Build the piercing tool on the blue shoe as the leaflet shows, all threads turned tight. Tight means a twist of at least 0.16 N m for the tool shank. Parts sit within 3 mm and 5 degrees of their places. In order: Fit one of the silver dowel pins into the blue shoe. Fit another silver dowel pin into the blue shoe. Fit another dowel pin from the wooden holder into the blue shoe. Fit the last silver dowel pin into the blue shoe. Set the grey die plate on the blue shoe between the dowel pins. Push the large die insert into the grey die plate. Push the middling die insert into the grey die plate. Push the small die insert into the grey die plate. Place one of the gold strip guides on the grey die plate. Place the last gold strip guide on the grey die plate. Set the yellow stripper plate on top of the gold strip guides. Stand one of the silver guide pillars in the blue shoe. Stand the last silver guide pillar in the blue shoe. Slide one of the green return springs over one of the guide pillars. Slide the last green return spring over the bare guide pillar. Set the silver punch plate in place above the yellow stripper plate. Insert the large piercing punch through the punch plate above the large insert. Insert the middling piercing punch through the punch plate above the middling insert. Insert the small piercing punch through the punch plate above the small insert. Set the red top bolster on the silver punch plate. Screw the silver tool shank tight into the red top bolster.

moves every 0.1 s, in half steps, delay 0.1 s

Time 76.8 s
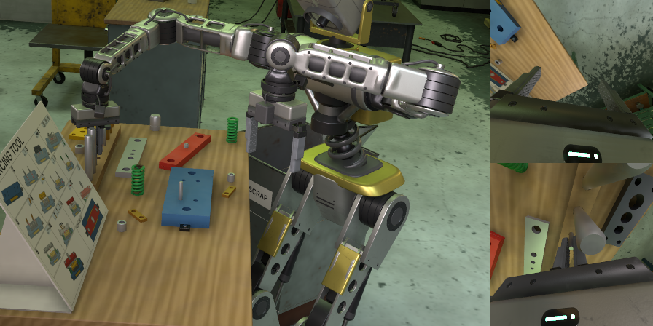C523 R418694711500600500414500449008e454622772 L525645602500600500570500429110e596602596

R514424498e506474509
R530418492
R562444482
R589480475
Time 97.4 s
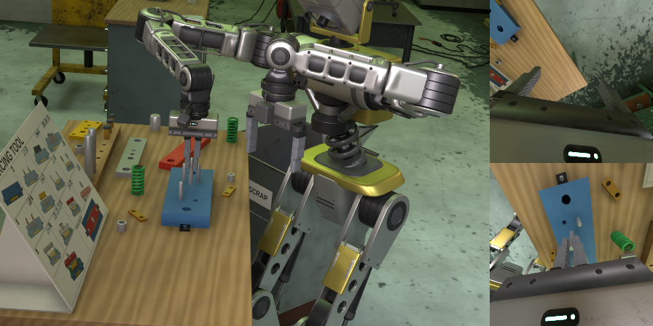C523 R484682669500600500400500498008e451614734 L525645602500600500570500429110e596602596

R511534488
R502520497
R500510500
hold
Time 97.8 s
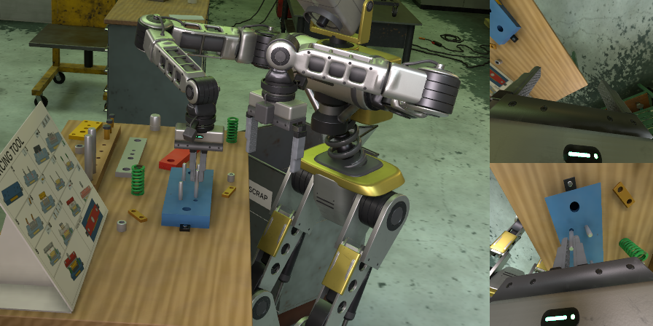C523 R486688667500600500400500499008e451618728 L525645602500600500570500429110e596602596

R500502500
hold
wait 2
R498502499
R498506499498500499500
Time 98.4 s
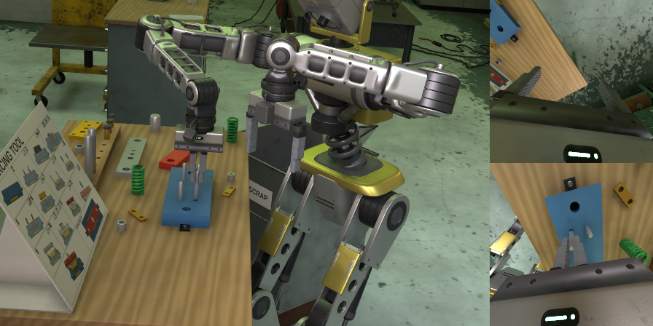C523 R486688667500600500400500498008e451618728 L525645602500600500570500429110e596602596

R500510500
R500512500
R500516500
R500518500
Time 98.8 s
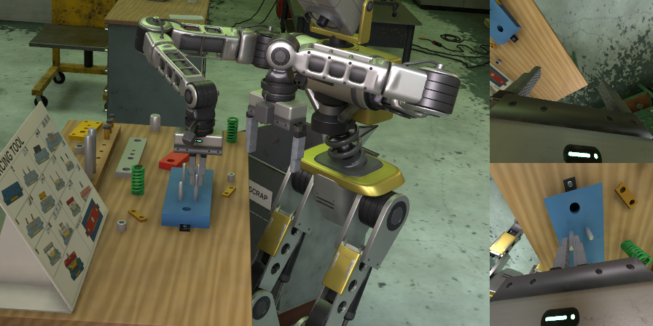C523 R486690667500600499400500498008e451619728 L525645602500600500570500429110e596602596

R500524500
R499526502
R499528504
R501530506
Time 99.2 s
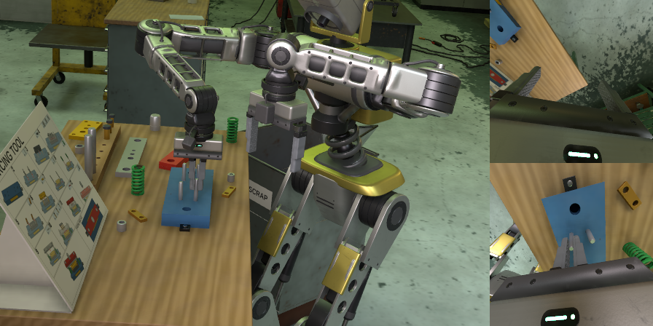C523 R486694667500600499400500498008e451621728 L525645602500600500570500429110e596602596

R500530507
R500530507
R500532507
R500536507
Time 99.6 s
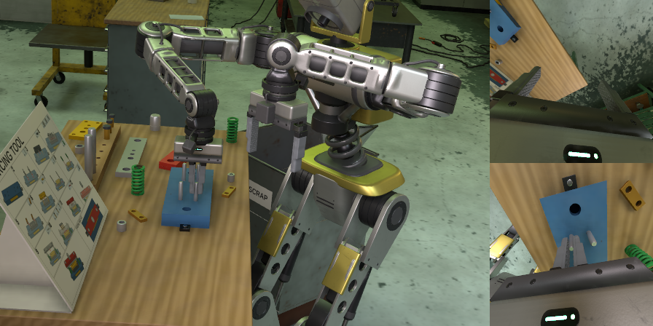C523 R486696667500600498400500498009e451622728 L526645602500600500570500429110e596602595

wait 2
R499518504
R500504500506500499510e503494490
R500502500
R501498498500500500500
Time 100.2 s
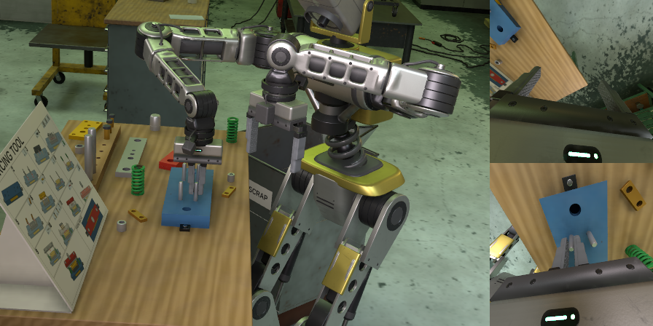C523 R486696667500600500400500498018e451622727 L525645602500600500570500429110e596602595

hold
R498496499
R498486499
R500472500
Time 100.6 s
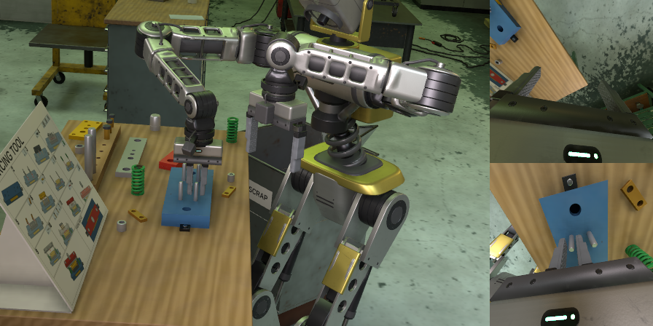C523 R486696667500600500400500498018e451622727 L525645602500600500570500429110e596602595

R500444500
R499420502
R493404503
R481404506
